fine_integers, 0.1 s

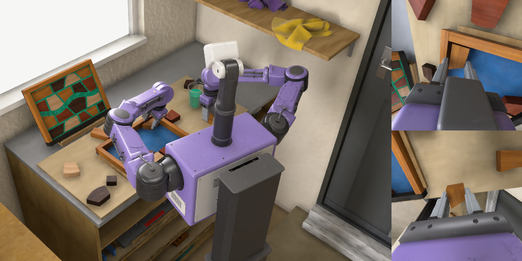R 463 -262 99, 0 0 -100, 29 -96 0, 38. L 598 -46 56, 33 9 -94, -91 -24 -34, 41. Base. Camera -858 768 1457, 61 -45 -65, -55 -83 5
46344,-26238,9893,-31041,-4670,-4,3836,59802,-4613,5591,-22630,17360,-3032,4135,0,0,0

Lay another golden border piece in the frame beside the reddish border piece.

46183,-25191,9875,-31213,-3312,-4,3580,60035,-4573,5674,-22635,17362,-3021,4131,-2,0,5
